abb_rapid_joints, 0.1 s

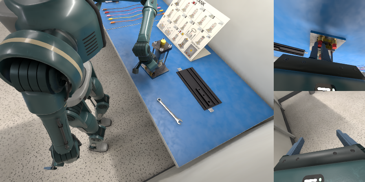R joints 1 24 -114 35 -78 43 -166, -183 -311 573, -82 -1 -57, -1 100 0, 110. L joints 82 25 -112 119 -130 92 -44, 391 115 946, 39 27 -88, -56 83 0, 12. Torso joints 502. Base. Camera 260 -448 1568, 6 55 -84, 100 2 9
T_ROB_R: MoveAbsJ [1.0,23.7,-114.3,35.4,-78.3,42.9,-166.4], vmax, fine, tool0;
T_ROB_R: g_MoveTo 110.0;
T_ROB_L: MoveAbsJ [82.2,24.7,-112.3,119.3,-129.6,91.8,-43.5], vmax, fine, tool0;
T_ROB_L: g_MoveTo 12.1;
Set_torso [501.9];
Set_base [0.0,0.0,0.0];

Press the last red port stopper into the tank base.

T_ROB_L: MoveAbsJ [82.1,24.7,-112.5,118.9,-129.9,91.6,-43.6], vmax, fine, tool0;
T_ROB_L: g_MoveTo 7.2;
Set_base [0.2,0.0,0.0];
